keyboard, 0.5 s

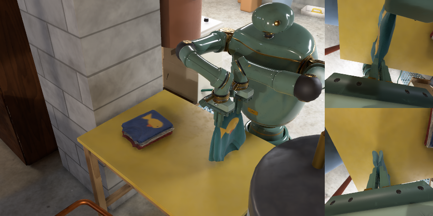R 200 874 1122, -1 100 0, -69 -1 72, 7. L 294 876 1214, 0 100 0, -69 0 72, 6. Base. Camera 1098, -2 58 82, 100 3 0

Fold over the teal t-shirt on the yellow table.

R> d9 f7 w23 x2 L> d10 f8 w22 x1
